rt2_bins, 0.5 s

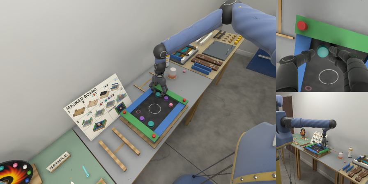R 670 -388 981, 1 1 -100, -100 -4 -1, 43, tips 0 -34 176, 15 32 178, -15 32 177. Base. Camera 375 257 1773, 41 -53 -74, -83 -55 -7

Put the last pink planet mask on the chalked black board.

0 121 79 158 128 128 128 182 128 128 128 128 128 128 128 128 129 128 128 128
